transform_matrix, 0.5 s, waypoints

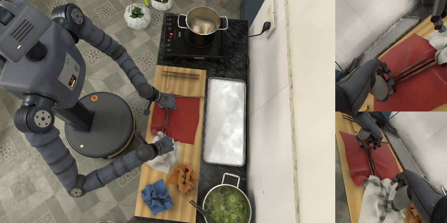R 540 -189 815, 0 0 -100, 75 66 0, 31, tips 15 15 125, 15 79 125, 6 44 74, -10 40 66, -22 39 60. L 539 19 779, 9 0 -100, -100 -2 -9, 0, tips 18 -37 106, 19 -53 108, 7 -44 64, -10 -42 57, -22 -41 52. Base. Camera 577 -389 2007, -4 30 -95, 99 14 1
right matrix: -0.657 0.754 -0.003 0.540 0.754 0.657 0.000 -0.189 0.002 -0.002 -1.000 0.815; gripper: 0.031; thumb: 0.015 0.015 0.125; index: 0.015 0.079 0.125; middle: 0.006 0.044 0.074; ring: -0.010 0.040 0.066; little: -0.022 0.039 0.060
left matrix: 0.018 -0.996 0.087 0.539 -1.000 -0.018 -0.002 0.019 0.004 -0.087 -0.996 0.779; gripper: 0.000; thumb: 0.018 -0.037 0.106; index: 0.019 -0.053 0.108; middle: 0.007 -0.044 0.064; ring: -0.010 -0.042 0.057; little: -0.022 -0.041 0.052
base: 0.000 0.000 0.000

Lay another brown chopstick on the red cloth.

right matrix: -0.602 0.799 -0.003 0.540 0.799 0.602 0.003 -0.189 0.004 -0.001 -1.000 0.792; index: 0.015 0.079 0.126; ring: -0.010 0.040 0.067; little: -0.021 0.039 0.060
left matrix: 0.023 -0.996 0.088 0.538 -1.000 -0.023 0.000 0.017 0.002 -0.088 -0.996 0.762; thumb: 0.018 -0.040 0.105; index: 0.020 -0.050 0.106; ring: -0.011 -0.042 0.057; little: -0.021 -0.040 0.053
